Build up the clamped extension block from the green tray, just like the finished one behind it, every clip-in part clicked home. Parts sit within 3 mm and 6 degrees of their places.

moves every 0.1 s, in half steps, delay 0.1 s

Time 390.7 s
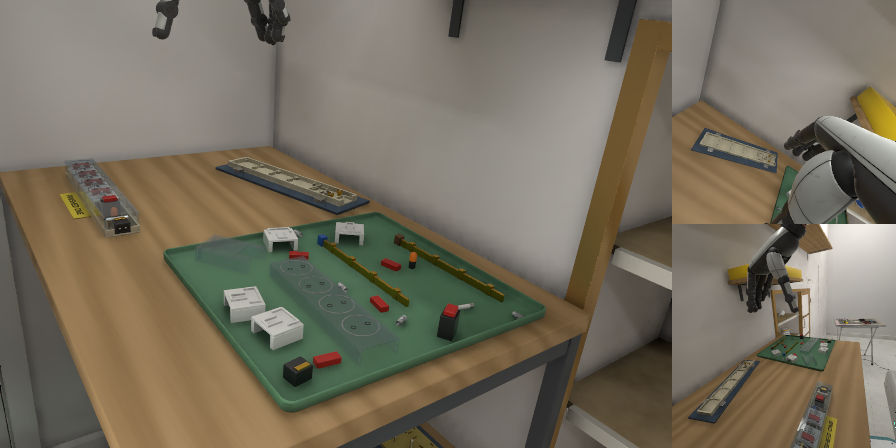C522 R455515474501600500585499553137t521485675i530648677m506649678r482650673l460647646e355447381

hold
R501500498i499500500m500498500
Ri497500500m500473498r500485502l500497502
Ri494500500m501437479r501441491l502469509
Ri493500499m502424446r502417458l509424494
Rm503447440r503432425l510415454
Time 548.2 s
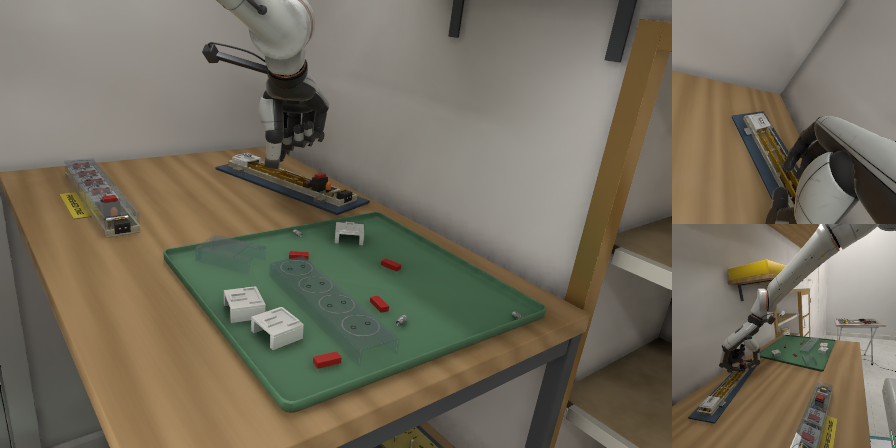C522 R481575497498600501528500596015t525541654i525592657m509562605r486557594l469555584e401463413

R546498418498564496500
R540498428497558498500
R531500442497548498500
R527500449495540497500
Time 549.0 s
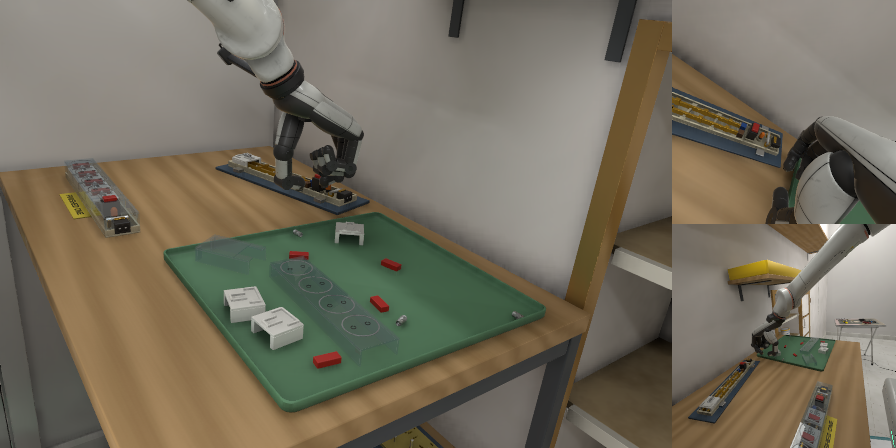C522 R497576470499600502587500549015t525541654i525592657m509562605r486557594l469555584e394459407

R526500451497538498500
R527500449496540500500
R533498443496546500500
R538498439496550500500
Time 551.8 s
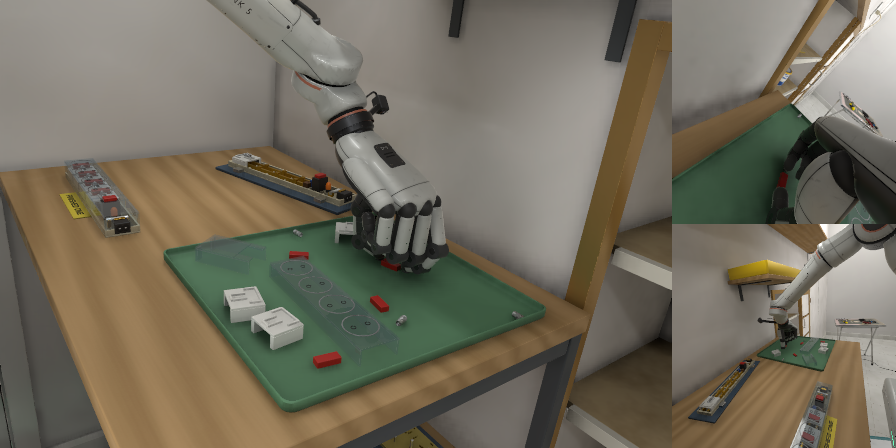C522 R526588430500600500575500433015t525541654i525592657m509562605r486557594l469555584e416472414

hold
Rt500506500i500495500
hold
Ri501495500
Rt500498500i500499499
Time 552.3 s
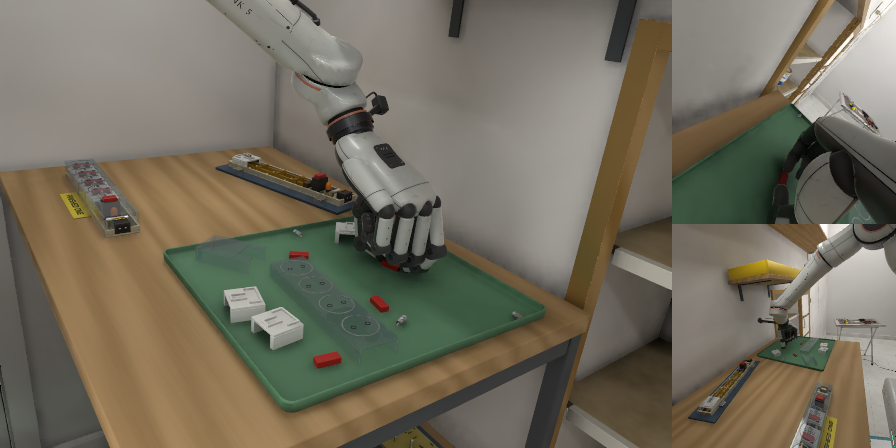C522 R526588430500600500575500433009t525545655i525589657m509562605r486557594l469555584e416472414

Rt500500499i500497498m500500499r500501498l501500499
Rt500502499i500496498m500500496r500500496l501501497
Rm500500495r500500496l501501496
Rt500504499m500500495r500500496l501501496
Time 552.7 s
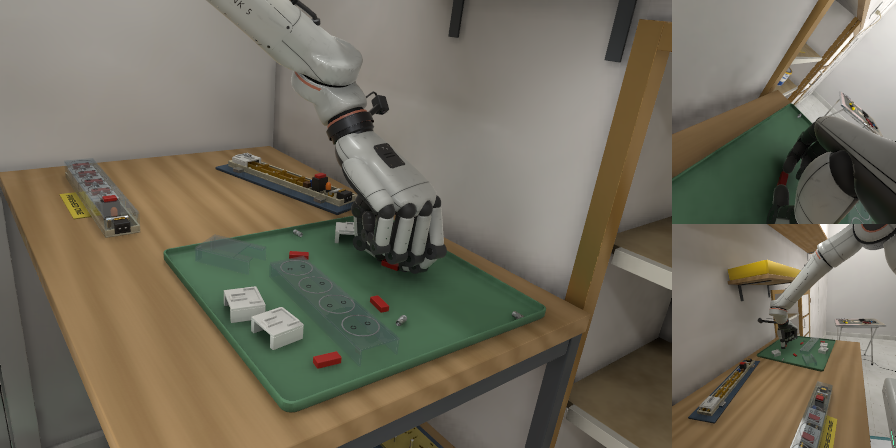C522 R526588430500600500575500433010t524544654i525587656m509562601r486557591l470556581e416472414

R498496499i501496499m500500496r500500496l500501497
R498492499t501505498i501495498m500500496r500500496l500501497
R498486499t501506498i501494498m500500496r500501496l500501497
R498482499t501507498m500500496r500501496l500501497
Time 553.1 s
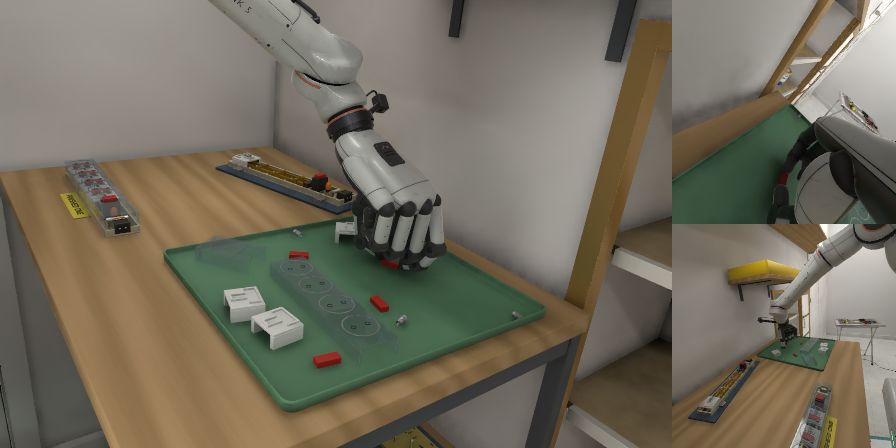C522 R526586430500600500575500433009t525544655i525587657m509562596r486557586l470557577e416471413

R498476499m500500496r499501496l500501497
R500470500m500501496r499501497l500501497
R500468500
R498468499m500502498r500502498l500501498
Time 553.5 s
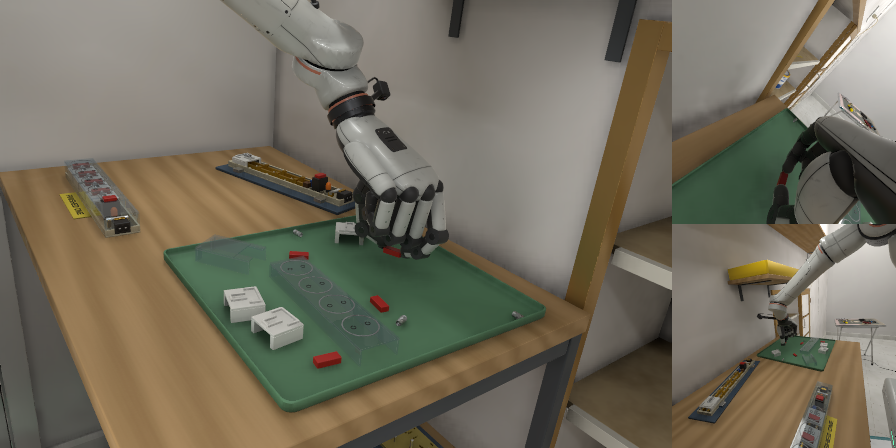C522 R526581430501600500575500433009t525544655i525587657m509562591r486558582l469559574e414470413

R498474499
hold
Rm500500499r500502499
hold
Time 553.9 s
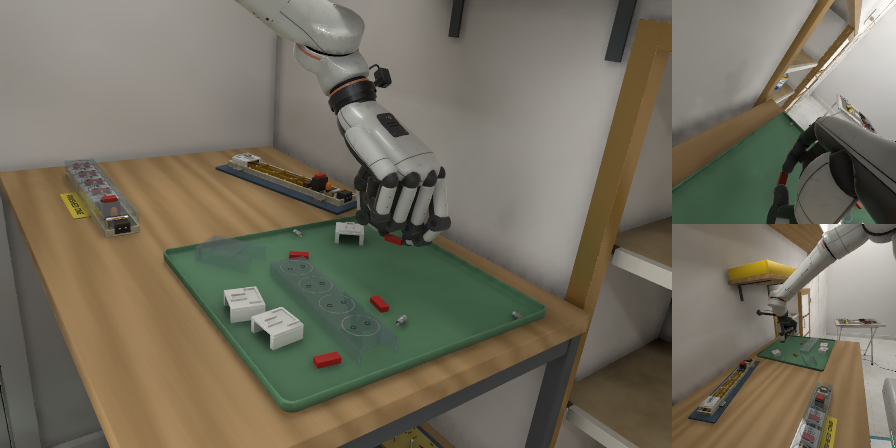C522 R526578430500600500575500433010t525544655i525587657m509564590r486560580l469560572e413469412

hold
R493498508500496500500
R486498520500490500500
R472496539500482500500
R460496557501474503500
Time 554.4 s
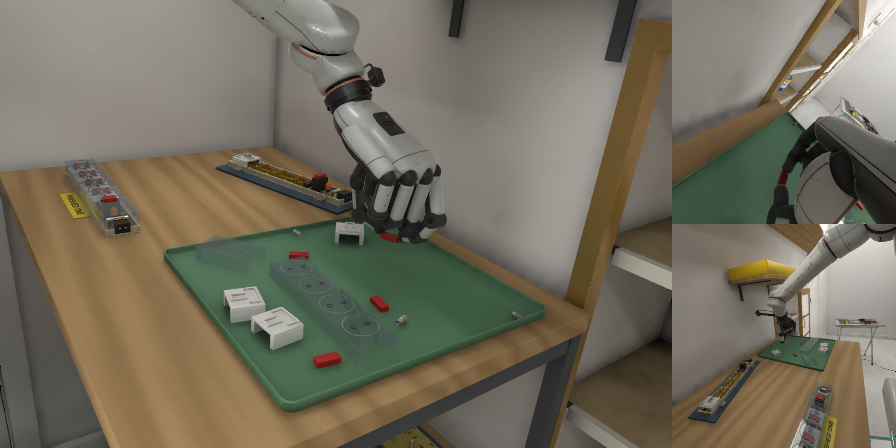C522 R523578435500600500579500439010t525544655i525587657m509564589r486561580l469560572e410467412

R445494579501466503500
R437494593501460503500
R430494600501458503500
R431496599501458505500
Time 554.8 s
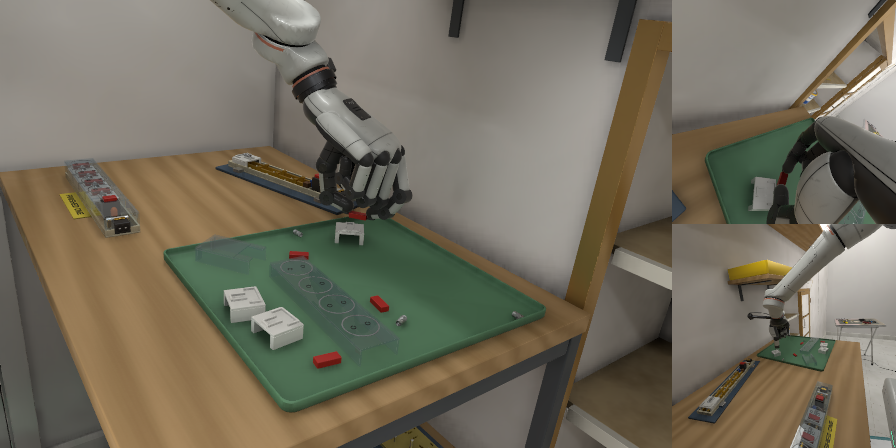C522 R510577454499600499593501464010t525544655i525587657m509564589r486561580l469560572e402464414

R432496601501456505500
R433496600501456505500
R432494601501456505500
R432494601501456505500
